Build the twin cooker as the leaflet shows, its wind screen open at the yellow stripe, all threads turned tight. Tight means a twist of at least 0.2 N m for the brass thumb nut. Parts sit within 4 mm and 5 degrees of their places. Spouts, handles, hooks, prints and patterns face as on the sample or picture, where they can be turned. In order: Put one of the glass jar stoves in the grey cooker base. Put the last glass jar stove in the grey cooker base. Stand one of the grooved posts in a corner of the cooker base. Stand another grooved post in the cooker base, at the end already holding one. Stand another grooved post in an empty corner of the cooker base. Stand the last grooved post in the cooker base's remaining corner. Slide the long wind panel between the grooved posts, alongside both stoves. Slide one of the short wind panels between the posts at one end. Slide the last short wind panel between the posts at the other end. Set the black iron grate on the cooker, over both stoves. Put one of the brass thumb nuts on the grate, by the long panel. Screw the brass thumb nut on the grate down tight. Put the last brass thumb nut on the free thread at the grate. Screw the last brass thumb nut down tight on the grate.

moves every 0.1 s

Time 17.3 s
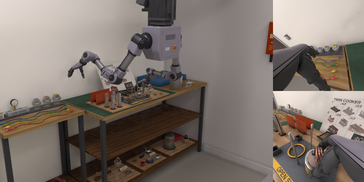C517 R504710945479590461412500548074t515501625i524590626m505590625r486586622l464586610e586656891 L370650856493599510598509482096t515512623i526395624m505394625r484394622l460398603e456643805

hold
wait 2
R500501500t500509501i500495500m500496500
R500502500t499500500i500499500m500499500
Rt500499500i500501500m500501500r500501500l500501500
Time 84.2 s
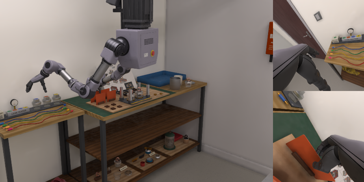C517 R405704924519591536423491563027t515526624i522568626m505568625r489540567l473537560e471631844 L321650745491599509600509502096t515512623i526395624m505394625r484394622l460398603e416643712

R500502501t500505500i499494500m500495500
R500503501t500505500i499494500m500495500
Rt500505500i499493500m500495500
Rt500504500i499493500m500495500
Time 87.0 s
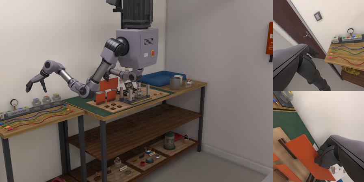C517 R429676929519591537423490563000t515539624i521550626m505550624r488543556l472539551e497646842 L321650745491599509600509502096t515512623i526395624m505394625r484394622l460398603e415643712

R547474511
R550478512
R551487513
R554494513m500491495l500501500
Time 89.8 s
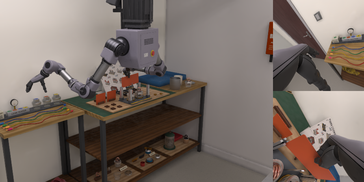C517 R478672940525589539424493564000t515539624i521550626m505551625r488543556l472540551e549637857 L321650745491599509600509502096t515512623i526395624m505394625r484394622l460398603e416643712

R503507502498501502500i499483492m500492496
R502505502498500502500
R501503501
hold
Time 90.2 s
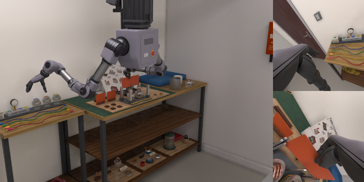C517 R478674941523590537424493565000t515539624i521550626m505551625r488543556l472540551e550637857 L321650745491599509600509502096t515512623i526395624m505394625r484394622l460398603e416643712

hold
hold
R500504500
R500511500501500500500
R500520500
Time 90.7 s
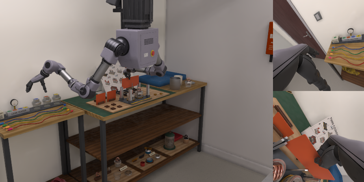C517 R478676941523590537424492565000t515539624i521550626m505551625r488543556l472540551e549638856 L321650745491599509600509502096t515512623i526395624m505394625r484394622l460398603e416643712

R499526500501500500500
R499529500
R500530500
R501526500
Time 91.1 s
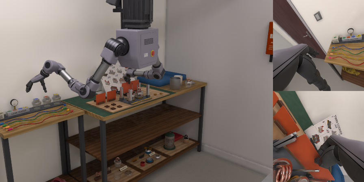C517 R478688941523590538424492565000t515539624i521550626m505551625r488543556l472540551e545643851 L321650745491599509600509502096t515512623i526395624m505394625r484394622l460398603e416643712

R501522500
R500517500
R500511500
R500505500
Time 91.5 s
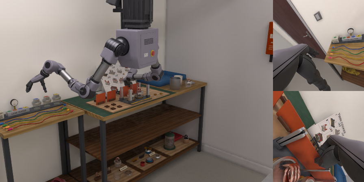C517 R478696941523590538424492565000t515539624i521550626m505551625r488543556l472540551e542645849 L321650745491599509600509502096t515512623i526395624m505394625r484394622l460398603e416643712

hold
hold
R500502500t502514495i499491497m500496498
R500503500t501500500i500499500m500499500
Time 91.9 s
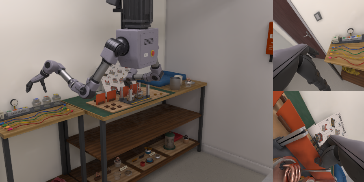C517 R478696941523590538424491565000t514539624i521551626m505551625r488543556l472540551e541645849 L321650745491599509600509502096t515512623i526395624m505394625r484394622l460398603e416643712

Rt500499500i500501500m500501500
hold
Rt500500499i500502500m500501500
Ri500505501m500502500
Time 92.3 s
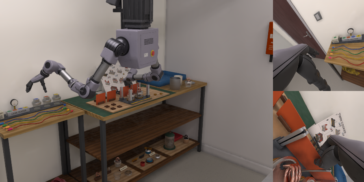C517 R478696941523590538424492565001t514536624i521550626m505552625r488543556l472540551e541645849 L321650745491599509600509502096t515512623i526395624m505394625r484394622l460398603e416643712

Rt501497500i501508500m500505500
Rt501492500i502516499m500510500r500498504l500499504
Rm500509500r500499505
Rt500496500i501507499r500499505l500499505
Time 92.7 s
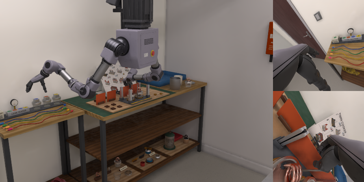C517 R478697941523590538424492565020t515529624i522565625m505562625r488542560l473539555e541645849 L321650745491599509600509502096t515512623i526395624m505394625r484394622l460398603e416643712

R500499500i500501500m500503500r500499505l500499504
R500495500t500497501i500503501m500505501r500499505l500499504
R500489500r500499504l500499502
R499479500t500498500m500503500
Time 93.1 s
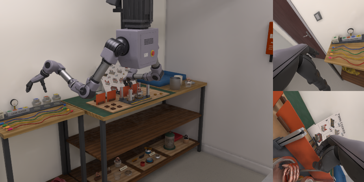C517 R478694941523590538424492565026t515526625i522568625m505567626r489540566l473538559e542644849 L321650745491599509600509502096t515512623i526395624m505394625r484394622l460398603e416643712

R496470499
R482470494500500501500
R466478488499499501500
R453490483498499501500
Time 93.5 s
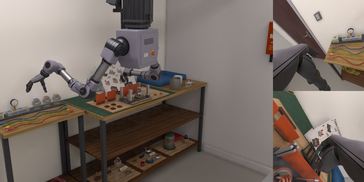C517 R469683937521590538424491564027t515526624i522568626m505568625r489540566l473538559e539645850 L321650745491599509600509502096t515512623i526395624m505394625r484394622l460398603e416643712

R449501482498499502500
R449513481498498502500
R452522482
R458524485499499501500
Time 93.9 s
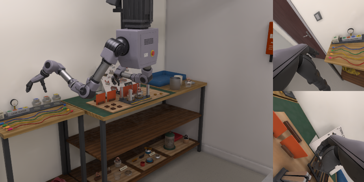C517 R448689930519591536423491563027t515526624i522568626m505568625r489540566l473538559e518650843 L321650745491599509600509502096t515512623i526395624m505394625r484394622l460398603e416643712

R465521487499499502500
R477515491
R487510494
R494505498
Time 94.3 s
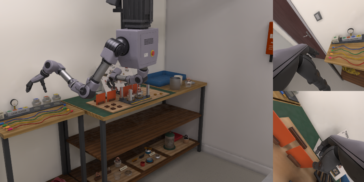C517 R439695927517592535423491563027t515526624i522568626m505568625r489540566l473538559e507650839 L321650745491599509600509502096t515512623i526395624m505394625r484394622l460398603e416643712

R498502499
R500500500
hold
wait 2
R500505500
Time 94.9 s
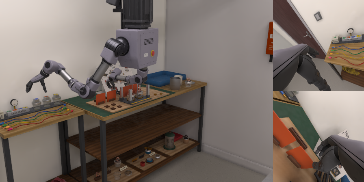C517 R438695927517592535423490563027t515526624i522568626m505568625r489540566l473538559e506650839 L321650745491599509600509502096t515512623i526395624m505394625r484394622l460398603e416643712

R500510500
R500515500
R500518500
R500517500
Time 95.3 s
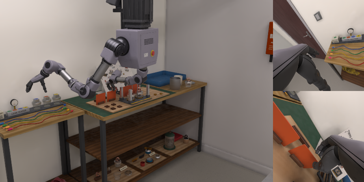C517 R438701927517592535423491563027t515526624i522568626m505568625r489540566l473538559e506650838 L321650745491599509600509502096t515512623i526395624m505394625r484394622l460398603e416643712

R500512500
R500506500
hold
hold
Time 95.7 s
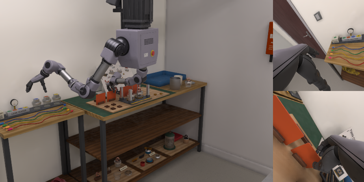C517 R438704927517592535423490563027t515526624i522568626m505568625r489540566l473538559e505650838 L321650745491599509600509502096t515512623i526395624m505394625r484394622l460398603e416643712

hold
R500501501t500503500i500496500m500497500
R500502501t500505500i499494500m500495500
R500502501i499494500m500495500
Rt500504500i499494500m500495500
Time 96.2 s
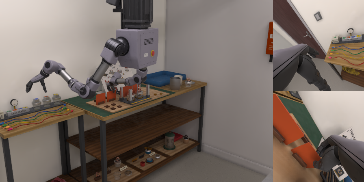C517 R438705927517592535423490563018t515530624i522563626m505563625r489540566l473538559e505650838 L321650745491599509600509502096t515512623i526395624m505394625r484394622l460398603e416643712

Rt500503500i499494500m500495500
Rt500503500i499494500m500495500
Rt500504500i499493499m500495500
Rt500504500i499494499m500495500
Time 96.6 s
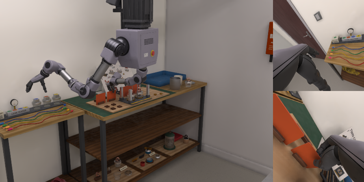C517 R438705927517592535423490563007t515534624i521555626m505557625r489540566l473538559e505650838 L321650745491599509600509502096t515512623i526395624m505394625r484394622l460398603e416643712

Rt500504500m500495500
Rt500504500i500498500m500495500
Rt500501500i500499500m500499500
Rt501510497i500494498m500496497r500500499l500500499
Rt502520492i499489495m500492494r500500497l500500497
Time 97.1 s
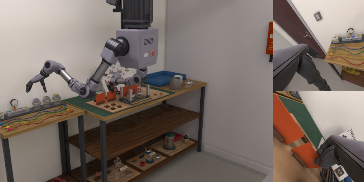C517 R438705927517592535423490563000t515537624i521552625m505551625r489540566l473538559e505650838 L321650745491599509600509502096t515512623i526395624m505394625r484394622l460398603e416643712

Rt503526488i499486493m500489493
Rr500500497l500500498
Ri499485493m500489494r500500497l500500498
Rl500500498
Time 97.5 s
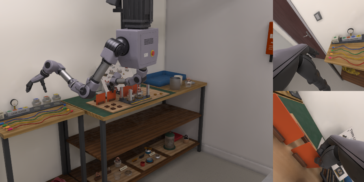C517 R438705927517592535423490563000t515540623i521551625m505551624r489540561l473538555e505650838 L321650745491599509600509502096t515512623i526395624m505394625r484394622l460398603e416643712

R500499500t504524489r500500497l500500498
R500495500
R500490500r500501497l500501498
R500484500
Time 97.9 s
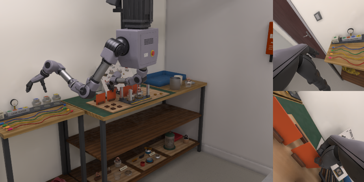C517 R438702927517592535423490563000t515539623i521551625m505551624r488541558l473538553e505650838 L321650745491599509600509502096t515512623i526395624m505394625r484394622l460398603e416643712

R501478501
R503473503499503500500r500501499l500501499
R506470506499506500500
R511468511500511500500
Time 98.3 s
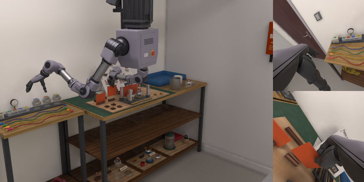C517 R440690929519592534427491567000t515539623i521551625m505551624r488542557l472539552e507650840 L321650745491599509600509502096t515512623i526395624m505394625r484394622l460398603e416643712

R517468516500516500500i499484493m500489495r500501499l500501499
R519468519500518500500
R519467520500519499500
R520468520500519499500
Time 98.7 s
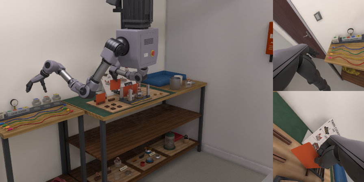C517 R449677936527592527447491584000t515539624i521551625m505550625r488543556l472540551e507647846 L321650745491599509600509502096t515512623i526395624m505394625r484394622l460398603e416643712

R520469519500519500500
R523471519500519500500
R524474518500519499500
R526479518500518499500
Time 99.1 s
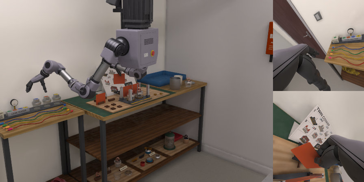C517 R459665943533592519472491595000t515539624i521551625m505550625r488543556l472540551e505643854 L321650745491599509600509502096t515512623i526395624m505394625r484394622l460398603e416643712

R529484517500518499500
R533491516500519500500
R537496516500519500500
R538499515500518499500
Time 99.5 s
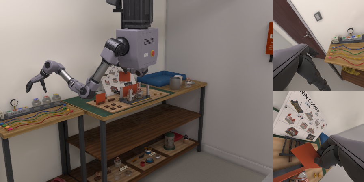C517 R474662950537592509498491600000t515539624i521551625m505550625r488543556l472540551e508638861 L321650745491599509600509502096t515512623i526395624m505394625r484394622l460398603e416643712

R540500515500519499500
R539501513500519500500
R540503511500519500500
R540506508500518499500
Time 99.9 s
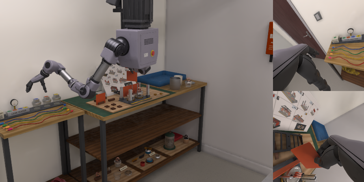C517 R491663954538592499526491596000t515539624i521551625m505550625r488543556l472540551e514635867 L321650745491599509600509502096t515512623i526395624m505394625r484394622l460398603e416643712

R540507505500518499500
R540509502500518500500
R540510500500519500500
R538510500500518499500
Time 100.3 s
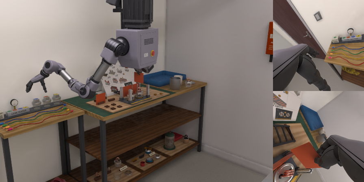C517 R508667955536592488551491586000t515539624i521551625m505550625r488543556l472540551e521632870 L321650745491599509600509502096t515512623i526395624m505394625r484394622l460398603e415643712

R534509500500515499500
R525507499500511500500
R515504500500507500500
R506502500
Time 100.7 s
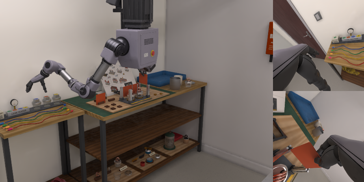C517 R517670954535592483562491578000t515539624i521551625m505550625r488543556l472540551e525630872 L321650745491599509600509502096t515512623i526395624m505394625r484394622l460398603e416643712

R502500500
hold
hold
R499498502499500499500
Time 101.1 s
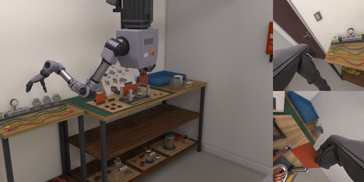C517 R517670954535592483562491578000t515539624i521551625m505550625r488543556l472540551e526630872 L321650745491599509600509502096t515512623i526395624m505394625r484394622l460398603e416643712

R498496504497500498500
R497494505496500497500
R497495504496500497500
R498500502498499498500
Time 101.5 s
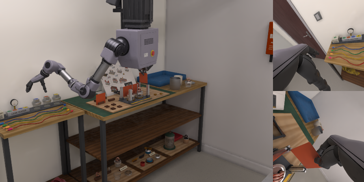C517 R516668956538590478562492578000t515539624i521551625m505550625r488543556l472540551e520628874 L321650745491599509600509502096t515512623i526395624m505394625r484394622l460398603e416643712

R499504501
R500505500
R499503501i499483492m500490494
R499502502
